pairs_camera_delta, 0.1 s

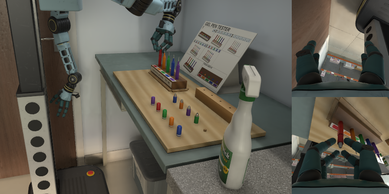R 65 -235 1210, -29 95 5, 80 27 -53, 18, tips 18 -18 131, 19 16 131, -19 9 131, -19 -10 131. L -530 68 1494, -54 80 25, 54 57 -62, 112, tips 19 66 131, 19 -66 131, -19 -66 131, -19 66 131. Base. Camera 1323, 5 -92 -40

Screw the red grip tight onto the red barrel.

R: position x=+8 y=+0 z=-1 rotation rx=+1.4 ry=-32.6 rz=-14.3 grip=+1 thumb thumb_x=+0 thumb_y=+1 thumb_z=-1 index index_x=+0 index_y=+2 index_z=+0 middle middle_x=+0 middle_y=+5 middle_z=+0 ring ring_x=+0 ring_y=-4 ring_z=+0 | L: position x=+0 y=+0 z=+0 ring ring_x=+0 ring_y=+0 ring_z=+0 | base forward=+0 left=+0 turn_left=+0.0
